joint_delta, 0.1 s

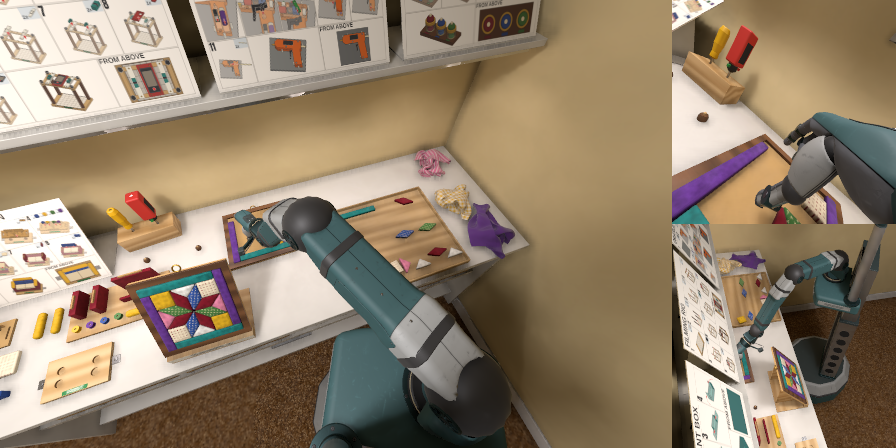R joints -53 72 77 -28 11, 483 599 77, 13 37 -92, 67 65 36, 52, tips 16 2 125, 15 95 126, 6 44 74. Torso joints 756. Base. Head 9 56. Camera 10 184 896, 55 9 -83, 15 -99 0

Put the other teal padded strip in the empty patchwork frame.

R529476544501491485t499512500i500489500m500500501 B500500500 E500500
